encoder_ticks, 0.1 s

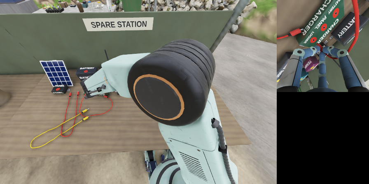R joints -50 26 98 -80 30 96, 479 438 96, 67 20 -71, 68 21 70, 8, tips 0 -18 147, 9 2 144, -8 2 144. Torso joints 141. Base. Head -3 54. Camera 57 206 581, 58 -3 -81, -5 -100 0
1476,2344,3168,1141,2387,3142,8,0,-18,147,9,2,144,-8,2,144,141,0,0,2048,2015,2667

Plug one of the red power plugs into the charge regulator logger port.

1476,2343,3172,1134,2385,3151,0,0,-18,147,-1,1,140,3,1,138,141,0,0,2048,2014,2665
